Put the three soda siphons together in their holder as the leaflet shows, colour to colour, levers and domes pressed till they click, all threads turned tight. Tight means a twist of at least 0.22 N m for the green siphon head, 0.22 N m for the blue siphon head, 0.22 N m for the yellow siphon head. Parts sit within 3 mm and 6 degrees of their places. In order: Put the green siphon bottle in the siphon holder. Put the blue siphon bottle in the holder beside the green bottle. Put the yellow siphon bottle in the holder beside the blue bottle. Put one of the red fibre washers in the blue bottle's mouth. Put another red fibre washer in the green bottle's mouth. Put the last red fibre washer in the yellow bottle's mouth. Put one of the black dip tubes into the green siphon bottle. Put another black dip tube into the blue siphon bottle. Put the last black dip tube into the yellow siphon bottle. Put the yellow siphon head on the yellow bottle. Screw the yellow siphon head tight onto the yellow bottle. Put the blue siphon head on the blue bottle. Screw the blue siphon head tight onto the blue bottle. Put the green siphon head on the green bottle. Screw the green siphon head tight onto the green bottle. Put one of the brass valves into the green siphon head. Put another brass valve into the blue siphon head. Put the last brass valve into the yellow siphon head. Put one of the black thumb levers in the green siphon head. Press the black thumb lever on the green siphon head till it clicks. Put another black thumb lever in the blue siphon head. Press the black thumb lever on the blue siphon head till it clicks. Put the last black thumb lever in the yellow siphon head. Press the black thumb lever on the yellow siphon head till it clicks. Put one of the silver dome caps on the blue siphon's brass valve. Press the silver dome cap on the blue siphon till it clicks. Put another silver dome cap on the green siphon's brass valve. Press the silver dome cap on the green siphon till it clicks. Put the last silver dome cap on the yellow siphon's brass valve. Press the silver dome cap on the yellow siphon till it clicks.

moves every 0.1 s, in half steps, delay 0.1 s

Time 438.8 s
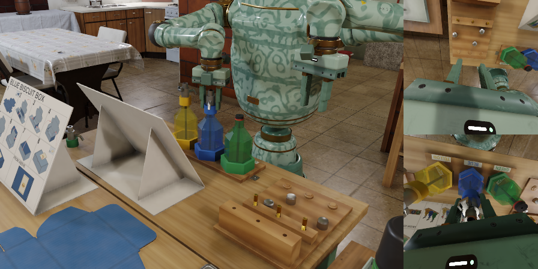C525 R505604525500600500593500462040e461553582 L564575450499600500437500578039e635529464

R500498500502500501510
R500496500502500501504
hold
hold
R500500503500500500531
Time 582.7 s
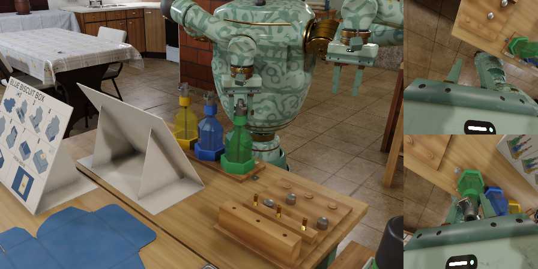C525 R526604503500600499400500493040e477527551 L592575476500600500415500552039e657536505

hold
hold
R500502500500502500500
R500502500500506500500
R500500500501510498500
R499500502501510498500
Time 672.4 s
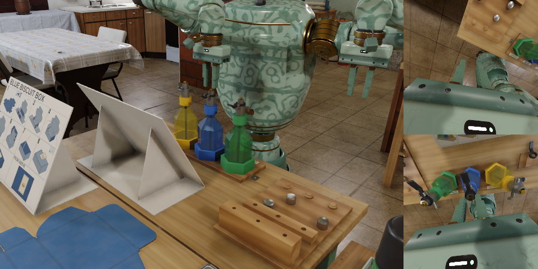C525 R504584524499600500423500564022e450519571 L599575471500600499415501553025e659541506

R421506514
R405520525500502500500e438536554
R406532538500504500500e437542563
R413540548500504500500
R425550552500504500500
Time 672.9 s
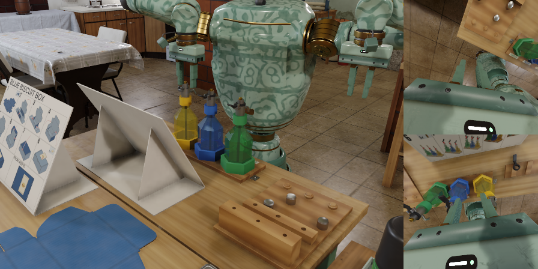C525 R483587529500600500425500566044e437525584 L599575472500600500415500553025e659541506

R433560558
R438566561
R440568562502504501500
R442568562
R445568562500502500500
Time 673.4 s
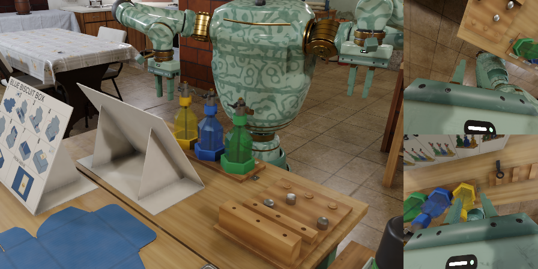C525 R465603545500600500427501568044e425537604 L599575472500600500415500553025e659541506

R446572560499502502500
R447574555499504502500
R447574548
R449572542502502501500
R464562528
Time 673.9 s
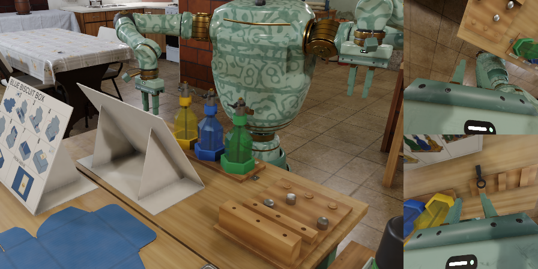C525 R450623560500600499428501569044e421551624 L599575472500600500415500553025e659541506

R481552516
R491534506
R499520502
hold
R500502500
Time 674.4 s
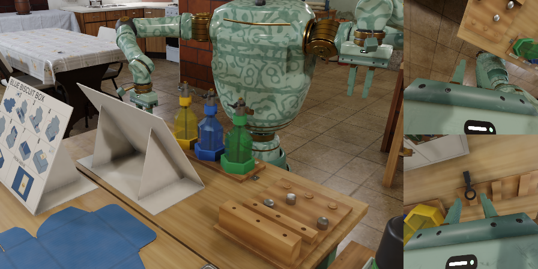C525 R445635564500600500428500570044e421556628 L599575472500600500415501553025e659541506

hold
hold
hold
R498508499498500499500
R498518499
R498522499
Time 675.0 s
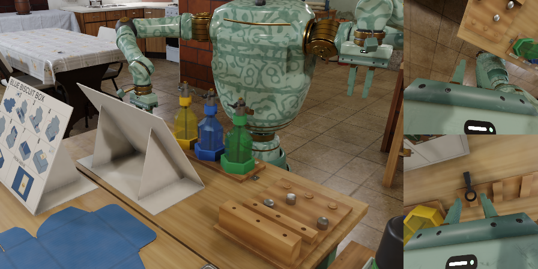C525 R444637564500600499428501570044e422556628 L599575472500600499415501553025e659541506

R498520499
R500514500
R500510500
R500506500
hold
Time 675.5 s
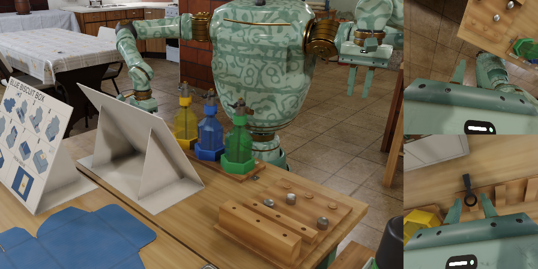C525 R444641564500600499428500570044e422558627 L599575472500600499415501553025e659541506

R502500501
hold
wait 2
R500500500500500500497
R500500500500500500496
R500498500500500500497
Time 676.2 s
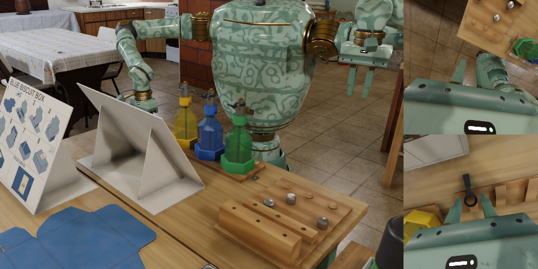C525 R444642564500600499428501570041e422558626 L599575472500600499415501553025e659541506

hold
R502498501500500500497
R502500501
R499500502500500500497
hold
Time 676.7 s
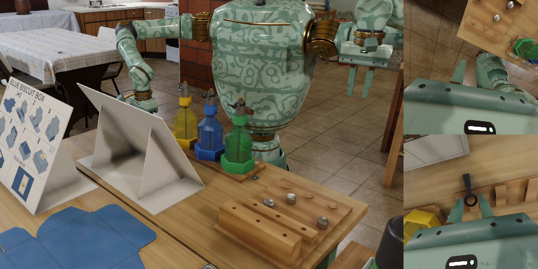C525 R444642564500600500428500570035e422558626 L599575472500600499415501553025e659541506

R500500500500500500497
hold
R502498501500500500497
hold
hold
R500500500500500500496
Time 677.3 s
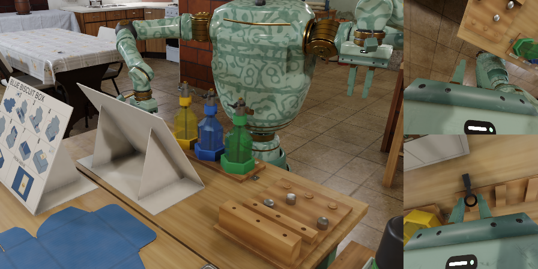C525 R444642564500600500428500570029e422558626 L599575472500600500415501553025e659541506

R500500500500500500508
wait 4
R500500503
R504502505502498501500
R506504509
R506504509
R506504509
R506504509
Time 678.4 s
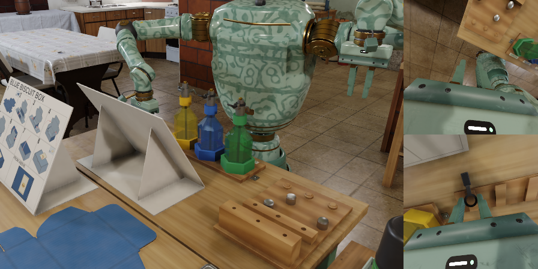C525 R445642565500600500428500569029e422559627 L599575471500600500415501553025e659541506

R506504509
R506504509
R506504509
R504504508
R504502505
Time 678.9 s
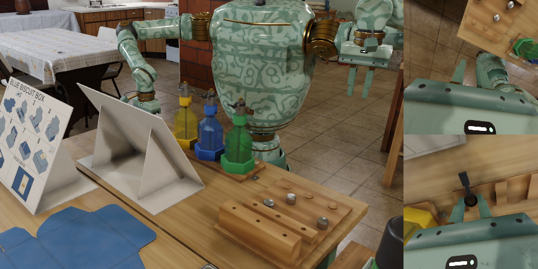C525 R447644567500600500428500569029e422559628 L599575472500600500415501553025e659541506

R503502502
R502502501
R500504500
hold
R500502500
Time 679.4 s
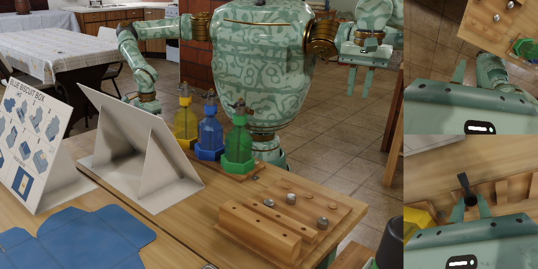C525 R447644568500600500428500569029e422560628 L599575472500600499415501553025e659541506

hold
hold
R502502501500500500490
hold
hold
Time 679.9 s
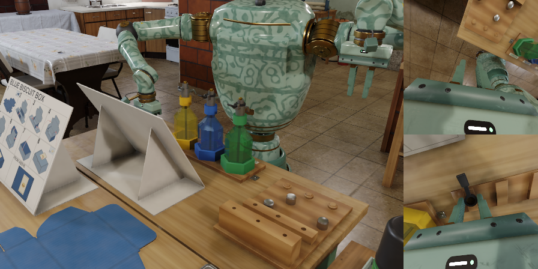C525 R447645568500600500428499569029e422560628 L599575472500600499415501553025e659541506

hold
hold
R502482501
R504458498
R514430491498502499500
R528414486e499466492
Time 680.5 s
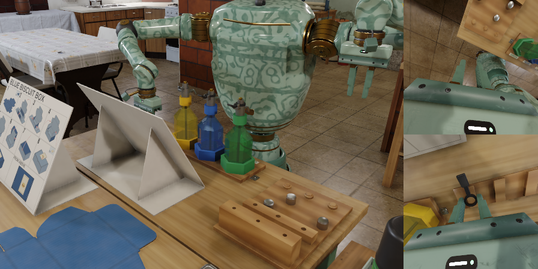C525 R448639568500600500428500569029e422558629 L599575472500600500415501553025e659541506

R537408480501504498500e498458476
R542408476501504498500
R543408475500504500500
R543408475500504500500
R544408473501504498500
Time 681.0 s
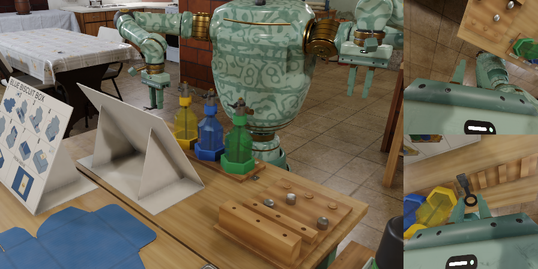C525 R458614561500600499431501572029e421548624 L599575472500600500415501553025e659541506

R544408473501504498500
R543410475500504500500
R543410475500506500500
R548416471501506498500
R556424467501506498500
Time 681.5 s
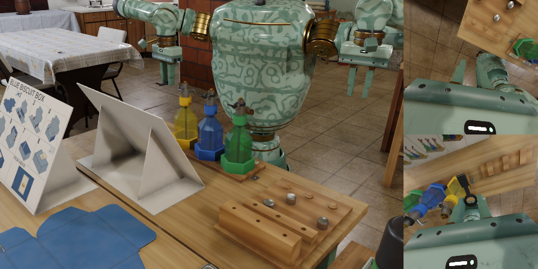C525 R470590554500600499434501575029e425532612 L599575472500600499415501553025e659541506

R555444466500506500500
R548462471500504500500
R535490479500504500500
R522512487
R510518493
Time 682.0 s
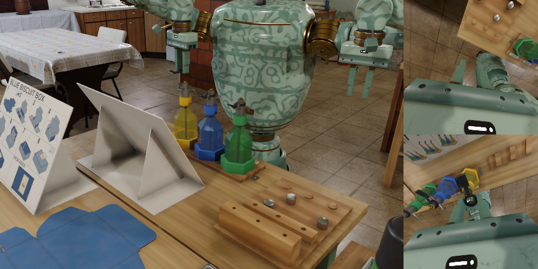C525 R482580546500600500438500578029e432519599 L599575472500600499415501553025e659541506

R504514498
hold
hold
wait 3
R502502501
R503506500500496500500
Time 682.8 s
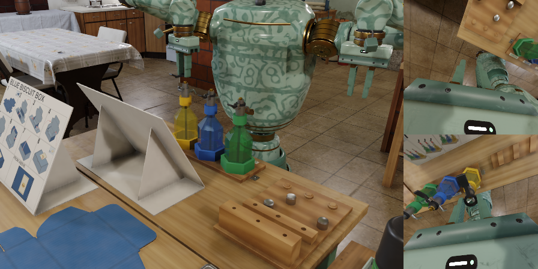C525 R483582546500600500438500578029e433521597 L599575472500600499415501553025e659541506

R503510500500494500500
R503510500500494500500
R503508500498494499500
R502508501
R502510501500500500500
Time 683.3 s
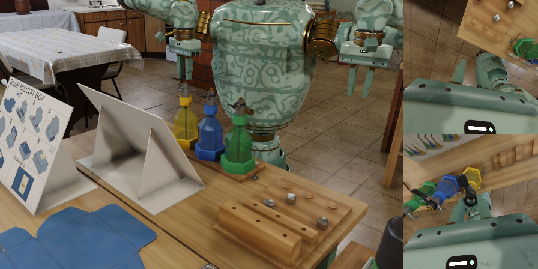C525 R483585545501600500434501575029e432522596 L599575471500600500415501553025e659541506

R500510500
R500510500
R499510502
R500508503
R502508501
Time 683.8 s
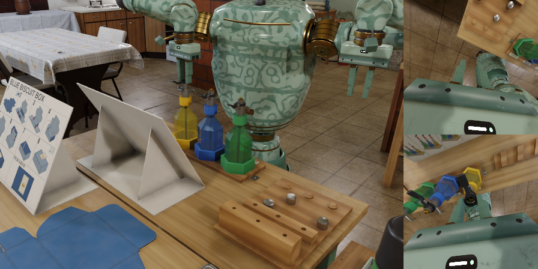C525 R483588545501600500434501575029e432524595 L599575472500600499415501553025e659541506

R500508500
R500508500
R500506500
R502506501
R502508501
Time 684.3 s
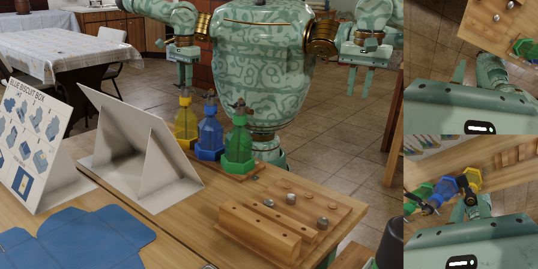C525 R483590545501600500434501575029e432525594 L599575472500600499415501553025e659541506

R500508500
R500506500
R500506500
R500506503
hold
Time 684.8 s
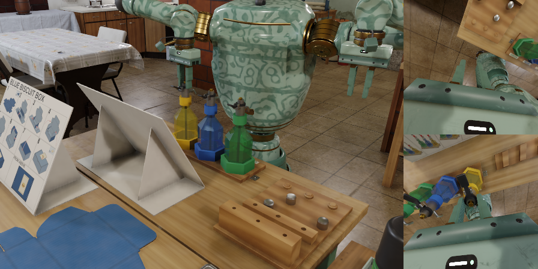C525 R484592545501600500434500575029e431526594 L599575472500600499415501553025e659541506

hold
R500500500
hold
R500502500
R500506500
R500510500
R500514500
R500518500
R499522502
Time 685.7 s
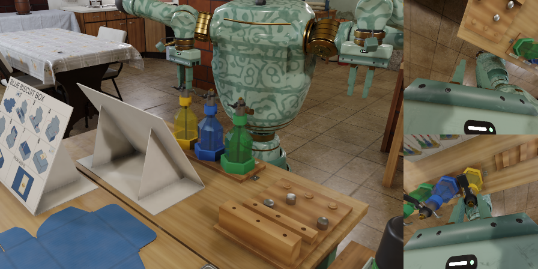C525 R484592545500600500434500575029e431527594 L599575472500600499415501553025e659541506

R499524502
hold
hold
hold
R499510502
R500502503501498498511
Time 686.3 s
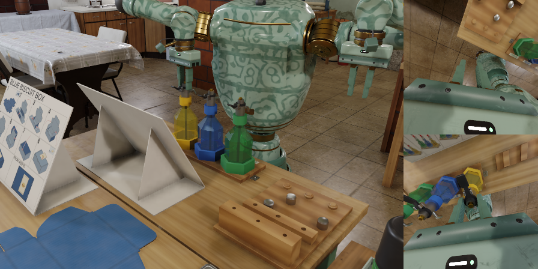C525 R484593545500600499434501575029e431527594 L599575472500600499415501553025e659541506

hold
R500500500500500500500
hold
R502496501
R500490500
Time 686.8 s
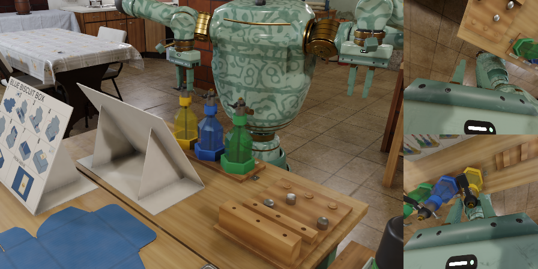C525 R484593545501600500434501575040e431527594 L599575472500600499415501553025e659541506

R499482502
R500484503
R502490501
R500494500
hold
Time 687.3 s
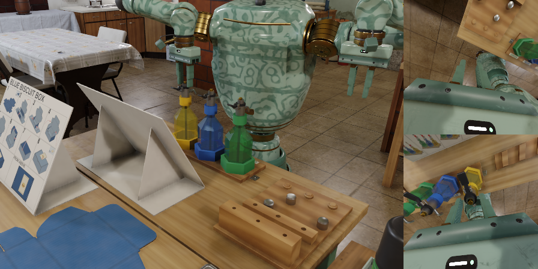C525 R484590545501600500434501575040e431525595 L599575472500600499415501553025e659541506

hold
R500500500500500500482
hold
hold
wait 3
R502504501
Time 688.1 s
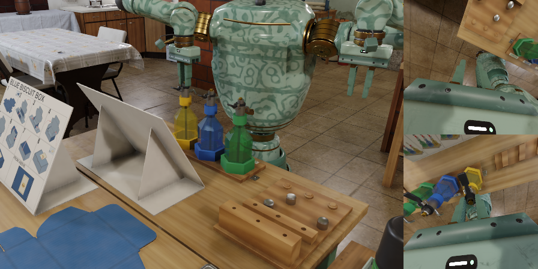C525 R483590545501600500434501575022e431525595 L599575472500600499415501553025e659541506

R502508501
R500510500
R499514502
R499518502
R499522502
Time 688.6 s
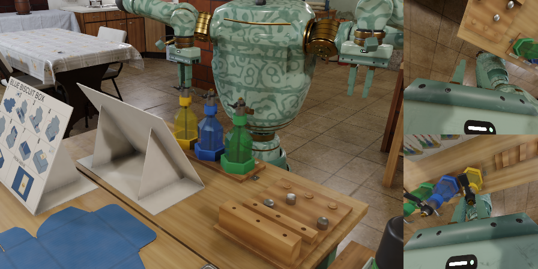C525 R484591545501600499434501575022e431526594 L599575472500600499415501553025e659541506

R499528502
R499530502
R500530500
hold
hold
R502512501500500500500
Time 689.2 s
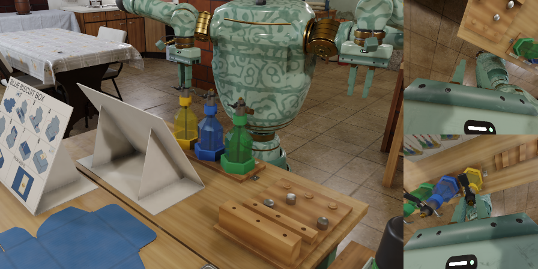C525 R484591545500600499434501575022e431526594 L599575472500600499415501553025e659541506

R502496501
R502486501
R502478501
R500484503
hold
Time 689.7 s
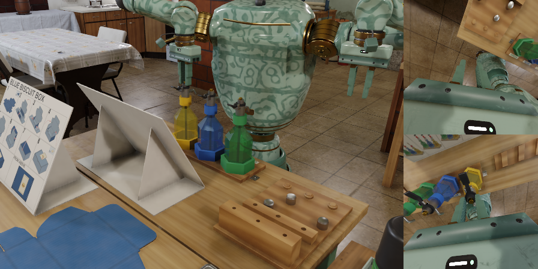C525 R484589545500600499434500575022e432524594 L599575472500600499415501553025e659541506

hold
hold
R498482503 L494514491500502500517
R491464506 L485532477500504500500
R471462516499496502500 L475552460500506500500
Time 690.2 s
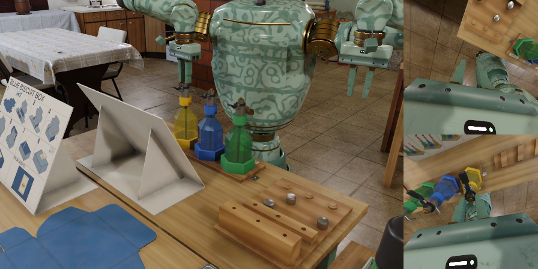C525 R484588545500600499434501575022e432523595 L599575471500600499415501553025e659541506

R449472529502492501500 L469566448500506500500
R429480543502490501500 L465574442500508500500
R417486549502488501500 L464576441499508502500
R411490551502488501500 L464578441499508502500
R411492551502488501500 L466576441497508500500
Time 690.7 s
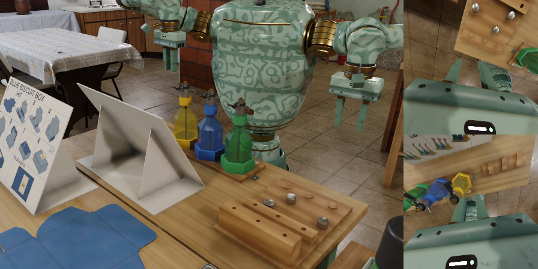C525 R469579554500600499428500570022e427524613 L590594457501600501419500559042e650541498

R411492551502488501500 L465578440497510500500
R411490551502488501500 L465576440499510502500
R409490553502486501500 L463578438499508502500
R409490553500486503500 L465578440497508500500e432526468
R415492549500488503500 L466576445497508500500e433530473
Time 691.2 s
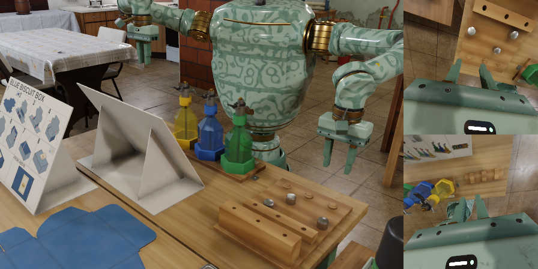C525 R445577567500600500421501561022e425535636 L581615441500600501424500565042e635546487

R421492547502490501500 L472572450497506500500e437536478
R436492537502492501500 L480562466497504500500e452532487
R454494526502494501500 L490550483
R471496519 L498532493
R485498511500498503500 L500518497499500502500
